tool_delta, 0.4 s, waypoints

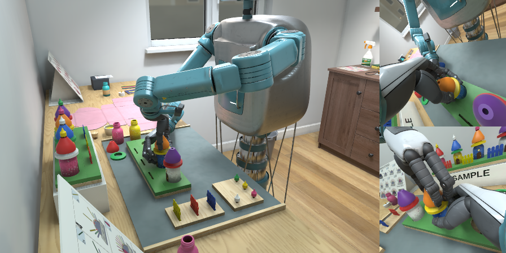R -96 459 868, 35 50 -79, -92 0 -40, 37, tips 15 20 124, 22 72 125, 4 73 125. L -94 405 869, -2 100 0, -10 0 -100, 40, tips 16 -17 124, 22 -73 125, 4 -72 125. Base. Camera 520, 0 37 93, 100 1 0

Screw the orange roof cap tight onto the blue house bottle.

R500501500500500500485t503532490i498481495m500489497 L502500502501501602485t501480496i499513497m500507498
